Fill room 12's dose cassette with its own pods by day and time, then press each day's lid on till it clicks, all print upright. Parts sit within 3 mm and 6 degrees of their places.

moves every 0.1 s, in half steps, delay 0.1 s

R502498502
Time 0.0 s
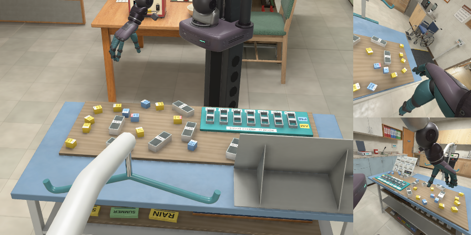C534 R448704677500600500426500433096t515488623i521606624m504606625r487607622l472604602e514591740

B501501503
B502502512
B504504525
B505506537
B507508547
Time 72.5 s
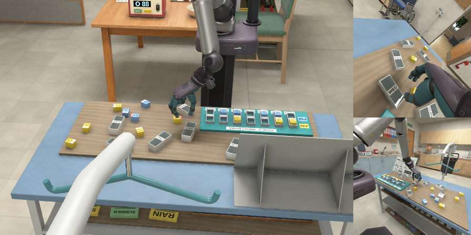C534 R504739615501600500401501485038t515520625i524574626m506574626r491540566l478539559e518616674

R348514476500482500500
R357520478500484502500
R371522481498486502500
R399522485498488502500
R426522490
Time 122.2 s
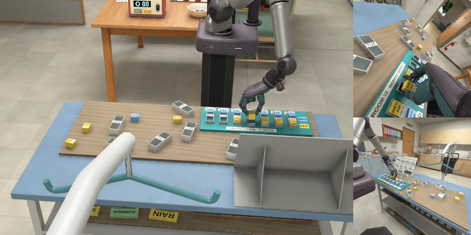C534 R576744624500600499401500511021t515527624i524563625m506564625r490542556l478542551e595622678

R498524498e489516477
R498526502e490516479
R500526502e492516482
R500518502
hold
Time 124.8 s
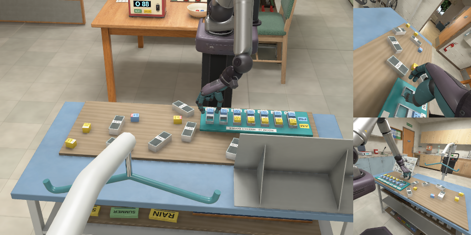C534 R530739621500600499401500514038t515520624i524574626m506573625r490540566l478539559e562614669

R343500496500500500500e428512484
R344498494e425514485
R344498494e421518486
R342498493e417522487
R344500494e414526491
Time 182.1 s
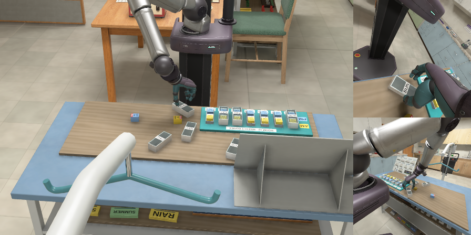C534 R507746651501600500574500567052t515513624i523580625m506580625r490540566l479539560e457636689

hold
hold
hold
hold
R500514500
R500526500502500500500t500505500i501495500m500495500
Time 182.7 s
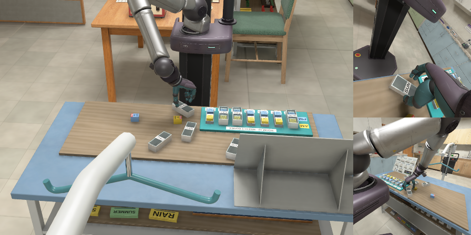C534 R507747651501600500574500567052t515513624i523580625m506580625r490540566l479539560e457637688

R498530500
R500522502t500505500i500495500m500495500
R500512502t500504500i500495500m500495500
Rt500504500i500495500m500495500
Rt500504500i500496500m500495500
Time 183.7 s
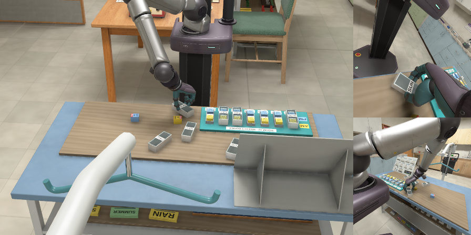C534 R506752651500600501574499567034t516522624i524571625m506571625r490540564l479539558e457641686

Rt503534488i498482495m499483494r500500497l501501497
Rr500500497
Rr500500497l500500498
Rr500500497l500500498
R502492502
R502478502498500502500
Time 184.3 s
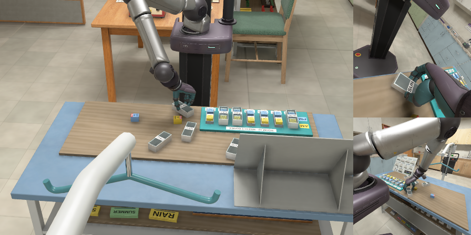C534 R507752651500600501574499567033t516522624i523570625m506570625r491540559l479539554e457641686

R502462502r499501498l500501499
R502448502498504502500
R504440501500514500500
R507438497500528500500r500501499l500501499
R512444494500546500500
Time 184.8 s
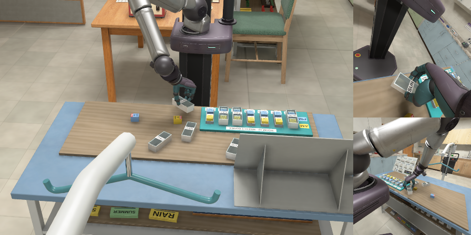C534 R507745651500600499576501565033t516522624i523570625m506570625r490541557l479541552e458635689

R516456493500562500500
R519472490500576500500t502534488r500502499
R521486490500586500500
R521494488500590498500
R523498489500592498500
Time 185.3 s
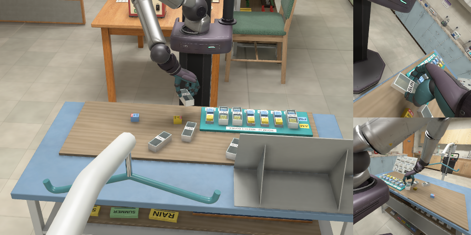C534 R510736649499600500597501526033t515522624i523570625m506570625r490543556l478541551e457626699

R523498489498592500500
R523498489498594500500
R523498489498594500500
R521500488498594500500
R521500488498592500500
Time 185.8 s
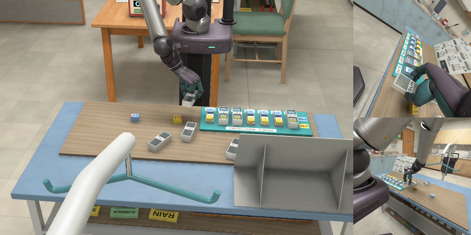C534 R515736646500600500592500460033t515522624i523570625m506570625r490543556l478541551e459619706

R523498489500592500500
R523498489500592500500
R522498486498592502500
R521500488498592502500e559482446
R521500488498594502500e562488436
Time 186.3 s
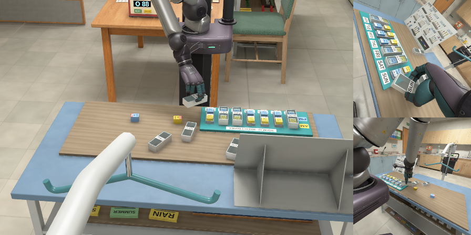C534 R520736643500600500546500411033t515522624i523570625m506570625r490543556l478541551e468612702

R521498490500594502500e567496431
R521498488500592502500
R521498490500592502500
R521498488500592502500
R523498489500592502500e566524425
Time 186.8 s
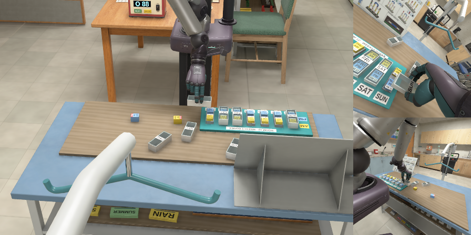C534 R524736641500600500480500402033t515522624i523570625m506570625r490543556l478541551e481612688

R525498489500592502500e559532427
R525500489500592500500
R525500489500594500500
R525500489500594500500
R525500489502592500500
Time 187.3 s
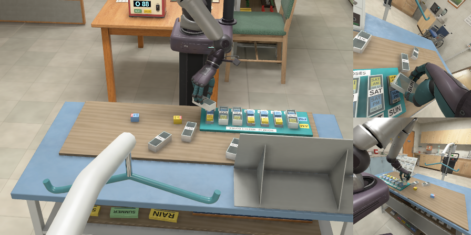C534 R529736638500600499423499436033t515522624i523570625m506570625r490543556l478541551e494618674

R523500489502588500500
R521502490500584500500e528544459
R516506491500570500500
R512514494500554500500
R507518497500534500500
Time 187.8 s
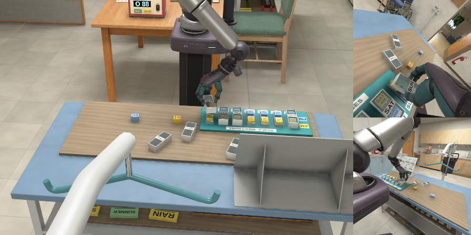C534 R534737635500600500400500494033t515522624i523570625m506570625r490543556l478541551e501626665

R502518500500518500500
R500516502
R500512502
R500508502
hold
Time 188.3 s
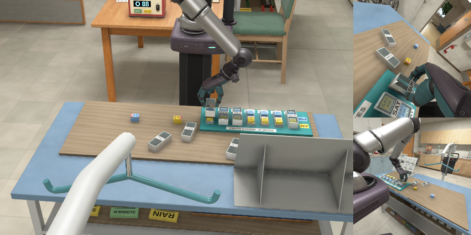C534 R535740635499600500400499509033t515522624i523570625m506570625r490543556l478541551e503630661

hold
hold
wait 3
R497510497500502500500
R497520495502502498500
R497528497
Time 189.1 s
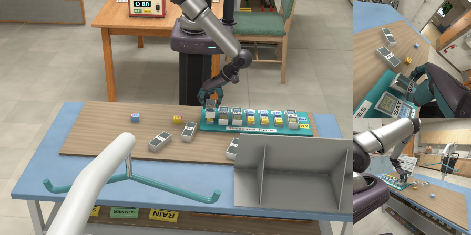C534 R535742634499600500400499510033t515522624i523570625m506570625r490543556l478541551e503631661

R496530499
R498530502
R498528502
R500518502
hold
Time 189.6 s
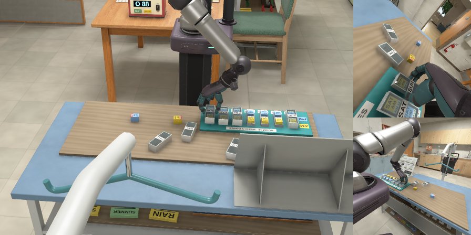C534 R534748634500600501401500510033t515522624i523570625m506570625r490543556l478541551e504636658

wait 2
R498500502t503526493i499486497m500487496
Rt501509498i500495499m500495499
Rt500499500i500501500m500501500
R498496502t500497500i500503500m500503500
R498486502t500497500i500505500m500504500
R496474501t500499500i500502500m500501500
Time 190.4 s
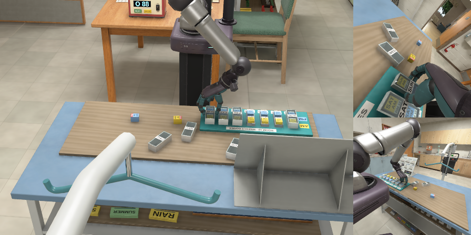C534 R534749634500600501401500510037t515520624i523572625m506572625r490543556l478541551e504636658

R492462498500502500500t500493500i500507500m500507500r500499502l500499501
R485454493500504500500t500494500i500505500m500506500r500498504l500499503
R470454477500510500500t500496500r500497505
R449462462500516500500r500499506l501499505
R423476440500522500500r500499504
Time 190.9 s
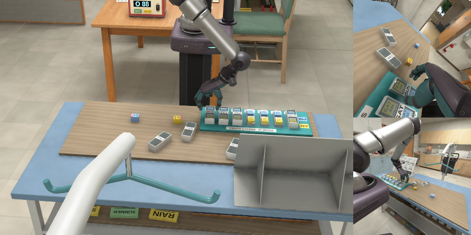C534 R532742632500600501401500512051t515513624i524579625m506580625r490541560l478540554e502632661

R401488422498530500500r500500504l500500503
R383494408498534500500l500500502
R374498402498538500500r500500502l500500502
R369506397498540502500
R371514397498540502500
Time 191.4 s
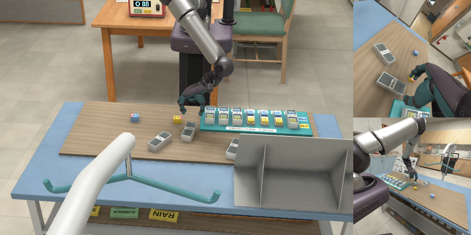C534 R513739616500600501406500533052t515513624i524580625m506580625r490540565l478540558e494634662

R378520405500536502500l501499501
R388522413498532502500
R411522433498526502500
R437522453498520502500
R465520474
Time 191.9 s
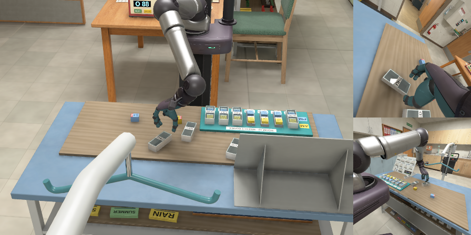C534 R488742596500600500417500556052t515513624i524580625m506580625r490540566l479539560e490649657

R484518488
R495514497
R500510500
R500506502
hold
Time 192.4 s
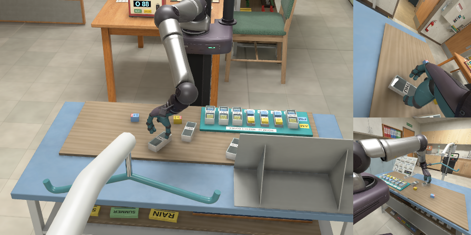C534 R483746592500600500420500560052t515513624i524580625m506580625r490540566l479539560e491655655

hold
hold
R500514502500500498500
R500528500t500505500i500495500m500495500
R500532500
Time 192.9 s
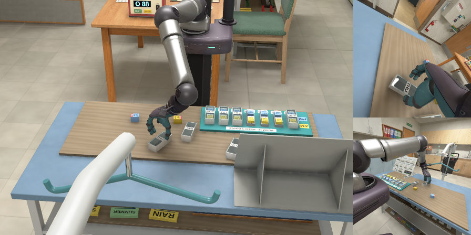C534 R483748592500600500420500560051t515513624i524579625m506580625r490540566l479539560e491656655

R500524502t500505500i500495500m500495500
Rt500504500i500495500m500495500
Rt500504500i500495500m500495500
Rt500504500i500496500m500495500
R500500502t500499500i500501500m501495500
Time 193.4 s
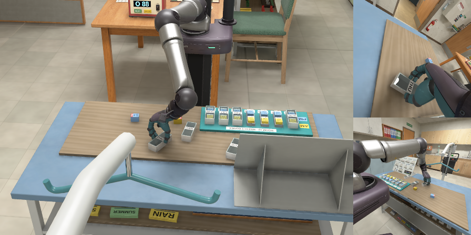C534 R483752592500600500420500560037t515519624i524571625m506571626r490540566l479539560e491659654

Rt501512498i499495499m500495498r500500499l500500499
R500498502t502526493i499488497m500490496r500500497l500500497
R500486502t503537488i498483496m499485494
R500470502t503534488r500500497l501500497
R503454503500496500500t503534488i498482495m499482493r500500497l501501497
R507442506500492500500r500500497
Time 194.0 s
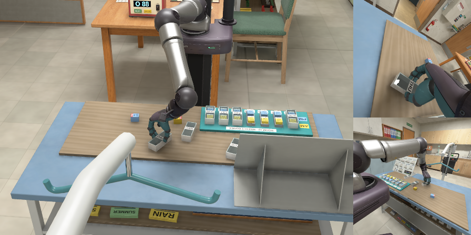C534 R483750592500600500420500560033t515522624i523571625m506570625r490540563l479539557e491658654

R518438510500480500500r500500497l500500498
R530438513500466500500t503534488r500500497l500500498
R549450521500446500500
R562462526500430500500
R571478532500418500500r499501498l500501499
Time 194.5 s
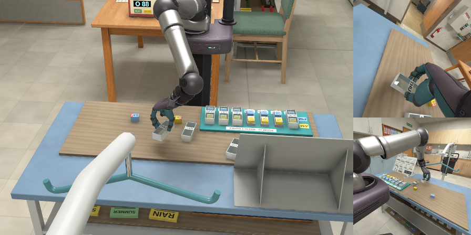C534 R488739594500600500411500545033t515522624i523570625m506570625r491540558l479540553e490646658

R577488534500412498500
R580496534500410498500
R582498535500408498500r500502499l500501499
R582498537500408500500e493454531
R580496536500408500500
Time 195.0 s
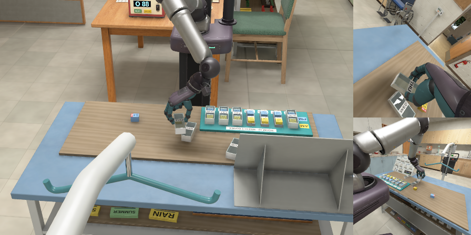C534 R504736600500600500401500484033t515522624i523570625m506570625r490541557l478541552e490631665

R580498536498408500500
R580498534498408498500
R582498535500408498500
R580498534500408498500
R582498535500408500500e483484523
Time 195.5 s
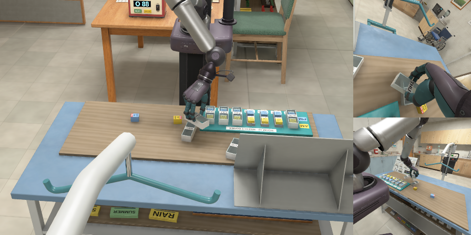C534 R521736607500600500433500425033t515522624i523570625m506570625r490542556l478541551e489623672

R580498534498408500500
R580498536498408498500
R580498536500408498500
R580498534500408498500e490496510
R580498534500408498500
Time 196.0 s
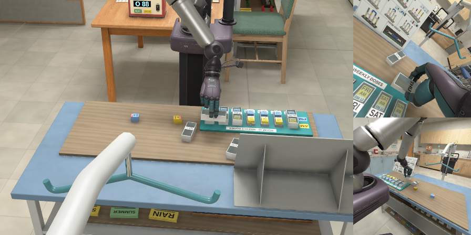C534 R538736614500600501495501400033t515522624i523570625m506570625r490542556l478541551e486620676

R580498534498408498500
R578498534498408498500
R580498534498408498500
R581498533500408498500
R581496533500410498500
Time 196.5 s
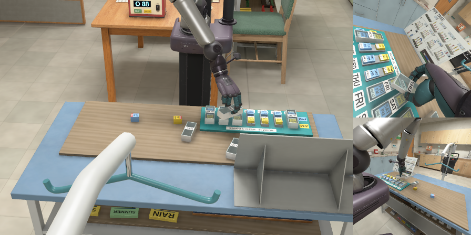C534 R555736621500600500558500419033t515522624i523570625m506570625r490542556l478541551e491617676

R581496533500410498500
R575498533500414498500
R565502531500422500500e570508479
R552508526500438500500
R537514519500456500500
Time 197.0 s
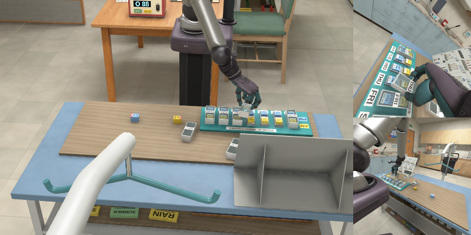C534 R572736627500600500595500470033t515522624i523570625m506570625r490542556l478541551e511613673

R522518511500474498500
R509518506
R503514505
R500510502
hold
